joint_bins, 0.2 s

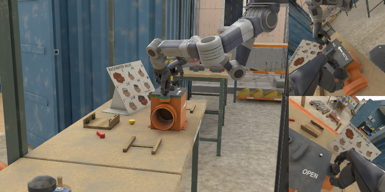R joints 32 23 -57 107 -2 -89 37, 487 -132 205, -1 0 -100, 99 -15 -1, 47, tips 15 16 124, 24 77 125, 7 78 125, -10 40 63, -21 39 57. L joints 43 68 -88 75 101 -70 -68, 494 126 205, 0 1 -100, 7 100 1, 47, tips 16 -16 125, 24 -78 126, 6 -77 125, -10 -40 63, -21 -39 56. Torso joints 769. Base. Camera 211 1779 544, 22 -95 -21, -97 -23 0

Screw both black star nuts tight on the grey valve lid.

155 132 128 125 188 150 40 124 128 128 128 128 128 128 128 128 128 128 128 129 128 129 129 149 126 114 163 91 170 216 124 128 128 128 128 128 128 128 128 128 128 128 129 128 128 129 127 128 128 128
